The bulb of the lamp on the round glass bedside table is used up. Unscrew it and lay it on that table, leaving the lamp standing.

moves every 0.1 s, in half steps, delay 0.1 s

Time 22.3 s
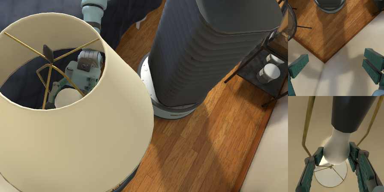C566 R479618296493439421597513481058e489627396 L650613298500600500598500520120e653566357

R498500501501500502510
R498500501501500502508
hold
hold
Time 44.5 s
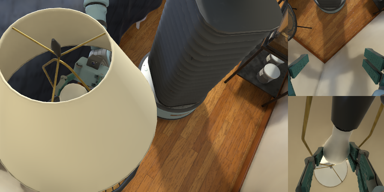C566 R482617299487439422596513474058e488627398 L650613298500600500598500520120e653566357

hold
hold
hold
R498500501500500503500
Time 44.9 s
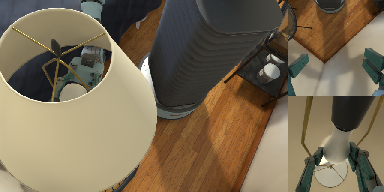C566 R482617299493440421598513482058e487624398 L650613298500600500598500520120e653566357

hold
hold
hold
R498500501500502503510
R498500501500502503508
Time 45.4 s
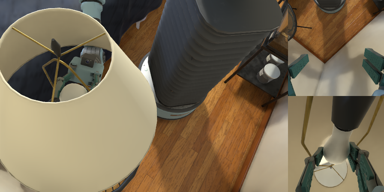C566 R482617299494439421598513482058e487624398 L650613298500600500598500520120e653566357

hold
hold
R500500500500514500500
R501498502500536500500
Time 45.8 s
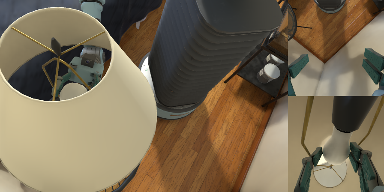C566 R482617299494439421597514482066e487624398 L650613298500600500598500520120e653566357

R504498502500556500500
R507500499500568500500
R506500498500568500500
R506500498501558502500
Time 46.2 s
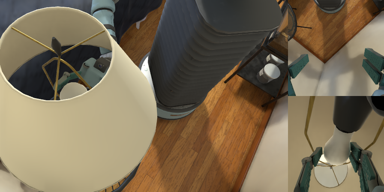C566 R482617299464439429583513446066e494636397 L650613298500600500598500520120e653566357

R504500499501542502500
hold
R499500498500504500500
hold
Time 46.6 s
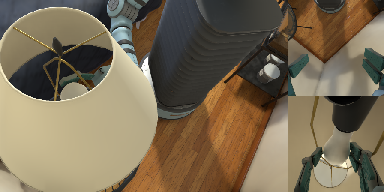C566 R483617298444439444563514423066e506647390 L650613298500600500598500520120e653566357

hold
R504500502
R505500503
R504500505
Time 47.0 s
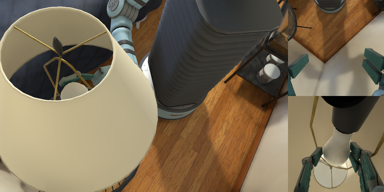C566 R483617298444439444563513423066e506647390 L650613298500600500598500520120e653566357

hold
hold
R500498500
R500498500500500500489
hold
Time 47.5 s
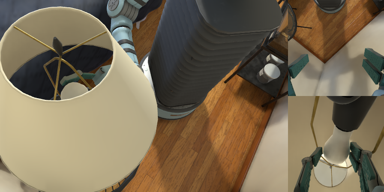C566 R483617299444439443563514423066e506647391 L650613298500600500598500520120e653566357

hold
hold
R500500500500498500500
R498500501500484500497
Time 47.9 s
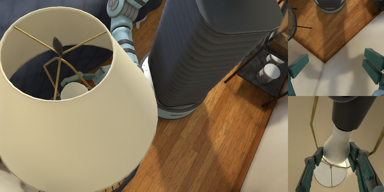C566 R483617299444439443563514423058e506647391 L650613298500600500598500520120e653566357

R497500502500468500497
R497500502500456500500
R495500504501450502500
R495500504501448502500
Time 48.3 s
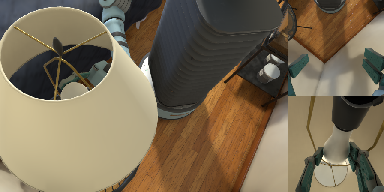C566 R483617299458439433578513439058e497639396 L650613298500600500598500520120e653566357

R496500501501448502500
R496500501501456502500
R496500501501466502500
R498500501501480502500
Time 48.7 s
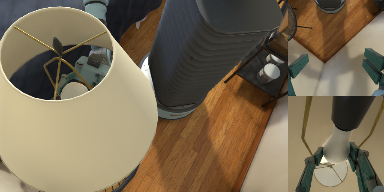C566 R482617299487439422596513474058e487625398 L650613298500600500598500520120e653566357

R498502501501494502497
R498502501501502502497
R498502501501502502497
hold
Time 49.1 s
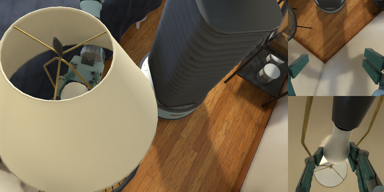C566 R482617299495440420598513483058e486623398 L650613298500600500598500520120e653566357

hold
R498502501500502500508
hold
hold
